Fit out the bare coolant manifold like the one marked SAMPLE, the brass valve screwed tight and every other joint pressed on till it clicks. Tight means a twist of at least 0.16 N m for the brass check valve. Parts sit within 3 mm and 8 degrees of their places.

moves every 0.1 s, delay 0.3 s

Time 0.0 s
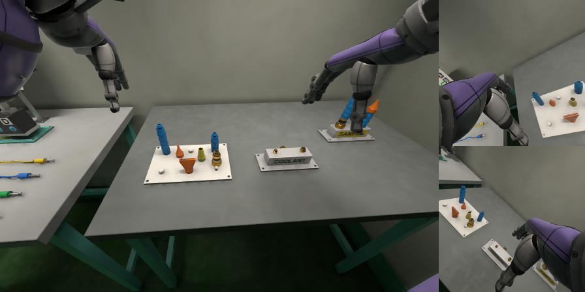C540 R551537322500600500470500595096t515488623i521606624m504606625r487607622e615497249 L445533333500600500530500405096t515512623i521394624m504394625r487393622e411534272

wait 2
Ri501500500r500489501
Ri502500500m501500500r500458494
Rm502500500r502437467
Rm502500500r503451448
Ri501500500r502480459
Rr501497481
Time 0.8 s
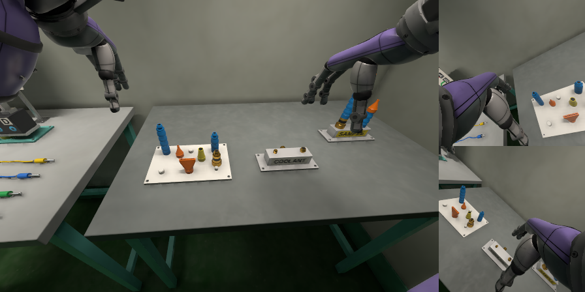C540 R551537322500600500470500595096t515488623i523605624m505606625r489549601e615497249 L445533334500600500530500405096t515512623i521394624m504394625r487393622e411534272

Rr500499493
Rr500500495
hold
R502500502500501501500
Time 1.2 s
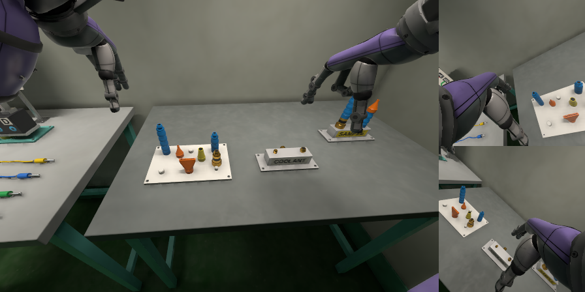C540 R551537322500600500470500595096t515488623i524605624m506606625r490539569e615497249 L445533334500600500530500405096t515512623i521394624m504394625r487393622e411534272

R505501506500502503500e505511503
R508502510500503505500e508520505
R510504514500505507500e509527508
R511507517500506509500e509532510
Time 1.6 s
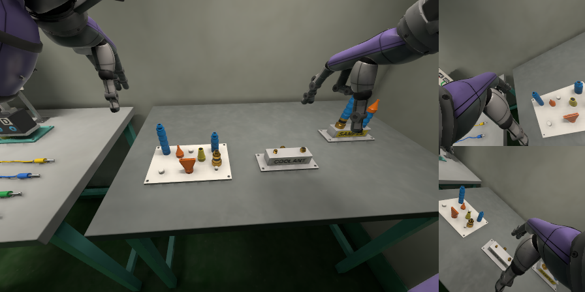C540 R552537323498600500471499596096t515488623i524605624m506606625r490540567e616499250 L445533334500600500530500405096t515512623i521394624m504394625r487393622e411534272

R509510521499506510500e508538516
R506515524498505510500e505543522
R500518527497504509500e500545529
R491520529497503509500e494544534
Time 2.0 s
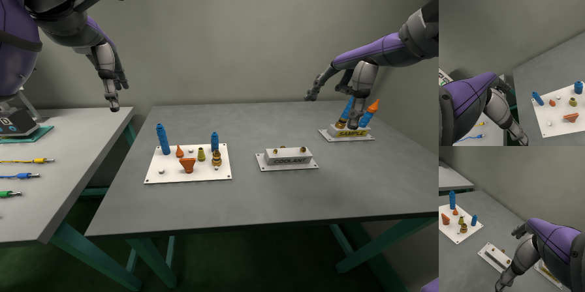C540 R556540330486599500479497598096t515488623i524605624m506606625r490540567e620512254 L445533334500600500530500405096t515512623i521394624m504394625r487393622e411534272

R481522530496502508500e487543540 Le500501500
R471523531496500506500e480539544
R461519531497498503500e470530550
R452517528497496500500e465523550
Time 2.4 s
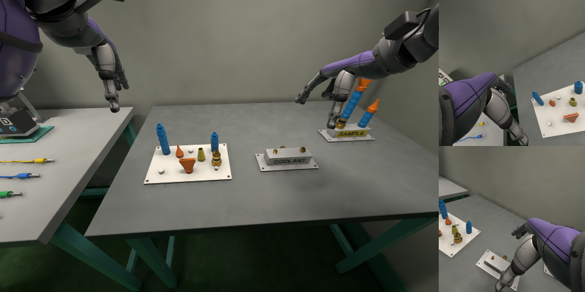C540 R551549343472596495483500599096t515488623i524605624m506606625r490540567e617530268 L445533334500600500530500405096t515512623i521394624m504394625r487393622e411534272

R445511525498495497500e459513550
R442505521500495495500e454505547
R440501517501495493500e452498543
R443497513503495491500e452491537
